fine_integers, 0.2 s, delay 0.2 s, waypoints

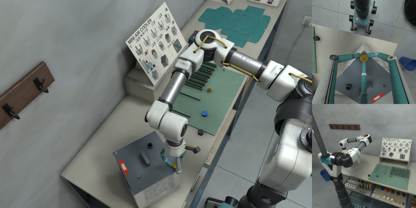R 366 90 222, 0 0 -100, 32 95 0, 24, tips 0 -18 199, 16 9 199, -16 9 200. Base. Camera 146 506 1217, 36 -52 -78, -87 -49 -7
36586,9008,22248,-5072,-30955,-39,2378,0,-1833,19935,1578,934,19947,-1578,906,19964,0,0,0

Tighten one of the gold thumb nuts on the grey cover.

36542,9022,22124,-14740,-27761,-62,558,0,-228,19370,-490,-218,19098,520,-233,19119,2,-44,2
